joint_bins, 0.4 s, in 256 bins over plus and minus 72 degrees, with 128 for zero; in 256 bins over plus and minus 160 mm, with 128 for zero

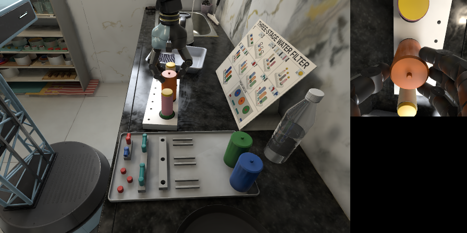R joints -39 53 -52 112 60 47 140, 671 -4 148, 1 0 -100, -99 15 -1, 57, tips 0 -40 176, 30 23 179, 0 40 178, -30 25 178. Torso joints 625. Base. Camera 618 -618 516, 9 72 -69, 99 -10 3

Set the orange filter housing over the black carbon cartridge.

131 126 132 127 124 126 111 104 128 125 128 128 130 128 128 130 128 128 131 128 128 128 128 128
